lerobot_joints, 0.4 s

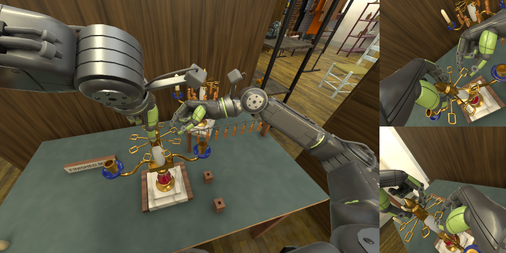R joints 54 55 -42 119 104 -50 49, 409 -64 287, -35 81 -47, 92 39 0, 7, tips 15 31 124, 15 60 125, 6 45 63, -10 43 56, -22 42 50. L joints 141 18 -107 118 96 -72 96, 385 -1 315, 0 0 -100, -100 3 0, 30, tips 15 -24 124, 24 -70 125, 6 -69 125, -10 -40 66, -21 -39 60. Torso joints 345. Base. Head -15 42. Camera 103 -23 571, 72 -19 -67, -26 -97 0
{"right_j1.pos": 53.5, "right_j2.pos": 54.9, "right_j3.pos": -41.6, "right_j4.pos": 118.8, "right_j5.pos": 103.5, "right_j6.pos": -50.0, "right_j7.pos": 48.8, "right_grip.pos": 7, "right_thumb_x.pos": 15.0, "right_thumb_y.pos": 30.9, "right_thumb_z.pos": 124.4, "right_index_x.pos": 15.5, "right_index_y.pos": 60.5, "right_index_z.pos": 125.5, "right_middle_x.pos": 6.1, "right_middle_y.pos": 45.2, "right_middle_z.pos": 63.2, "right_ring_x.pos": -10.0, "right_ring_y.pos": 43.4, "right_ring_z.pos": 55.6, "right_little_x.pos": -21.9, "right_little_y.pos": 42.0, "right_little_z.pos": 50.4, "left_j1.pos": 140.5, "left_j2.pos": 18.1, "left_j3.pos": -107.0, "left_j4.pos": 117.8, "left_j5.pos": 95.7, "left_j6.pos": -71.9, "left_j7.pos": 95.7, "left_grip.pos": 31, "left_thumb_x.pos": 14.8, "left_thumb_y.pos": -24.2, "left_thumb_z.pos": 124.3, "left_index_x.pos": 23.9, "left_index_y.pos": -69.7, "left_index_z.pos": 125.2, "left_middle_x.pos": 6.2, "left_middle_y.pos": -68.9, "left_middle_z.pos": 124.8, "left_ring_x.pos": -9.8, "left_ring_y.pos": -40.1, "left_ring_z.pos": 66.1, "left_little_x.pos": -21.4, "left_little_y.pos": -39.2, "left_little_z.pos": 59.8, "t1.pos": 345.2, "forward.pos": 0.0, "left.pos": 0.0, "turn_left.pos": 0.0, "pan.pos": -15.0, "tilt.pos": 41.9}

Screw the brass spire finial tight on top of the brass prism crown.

{"right_j1.pos": 53.7, "right_j2.pos": 54.8, "right_j3.pos": -41.6, "right_j4.pos": 118.7, "right_j5.pos": 103.4, "right_j6.pos": -50.0, "right_j7.pos": 48.9, "right_grip.pos": 0, "right_thumb_x.pos": 16.2, "right_thumb_y.pos": 45.5, "right_thumb_z.pos": 120.2, "right_index_x.pos": 17.8, "right_index_y.pos": 46.5, "right_index_z.pos": 121.2, "right_middle_x.pos": 6.1, "right_middle_y.pos": 45.2, "right_middle_z.pos": 63.0, "right_ring_x.pos": -10.1, "right_ring_y.pos": 43.7, "right_ring_z.pos": 55.5, "right_little_x.pos": -21.5, "right_little_y.pos": 42.0, "right_little_z.pos": 50.3, "left_j1.pos": 141.8, "left_j2.pos": 14.7, "left_j3.pos": -107.6, "left_j4.pos": 115.8, "left_j5.pos": 98.4, "left_j6.pos": -76.2, "left_j7.pos": 103.8, "left_grip.pos": 31, "left_thumb_x.pos": 15.0, "left_thumb_y.pos": -23.6, "left_thumb_z.pos": 124.3, "left_index_x.pos": 23.7, "left_index_y.pos": -69.9, "left_index_z.pos": 125.0, "left_middle_x.pos": 6.2, "left_middle_y.pos": -68.8, "left_middle_z.pos": 124.8, "left_ring_x.pos": -9.9, "left_ring_y.pos": -40.1, "left_ring_z.pos": 66.3, "left_little_x.pos": -21.2, "left_little_y.pos": -39.2, "left_little_z.pos": 59.8, "t1.pos": 345.1, "forward.pos": -0.1, "left.pos": 0.0, "turn_left.pos": 0.0, "pan.pos": -15.0, "tilt.pos": 41.9}
